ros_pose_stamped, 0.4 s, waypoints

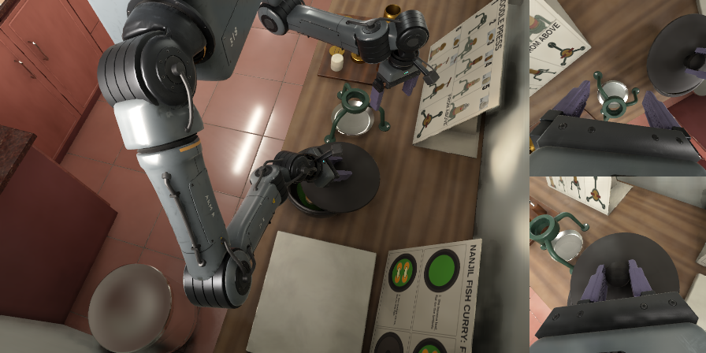R 300 -38 152, 53 47 -71, 67 -74 1, 40. L 390 156 242, 0 -12 -99, -72 -69 8, 94. Base. Camera 337 -529 1120, -22 39 -90, 95 28 -11
right_pose: {position: {x: 0.3004, y: -0.0377, z: 0.1524}, orientation: {x: -0.862, y: -0.333, z: -0.357, w: 0.134}}
right_gripper: {position: 0.0396}
left_pose: {position: {x: 0.3900, y: 0.1565, z: 0.2424}, orientation: {x: 0.918, y: -0.392, z: 0.022, w: 0.054}}
left_gripper: {position: 0.0940}
base: {forward: 0.0000, left: 0.0000, turn_left: 0.000}

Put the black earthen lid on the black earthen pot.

right_pose: {position: {x: 0.2498, y: -0.0473, z: 0.1419}, orientation: {x: -0.857, y: -0.346, z: -0.354, w: 0.140}}
right_gripper: {position: 0.0281}
left_pose: {position: {x: 0.3905, y: 0.1555, z: 0.2424}, orientation: {x: 0.918, y: -0.392, z: 0.022, w: 0.054}}
base: {forward: -0.0006, left: 0.0000, turn_left: 0.000}
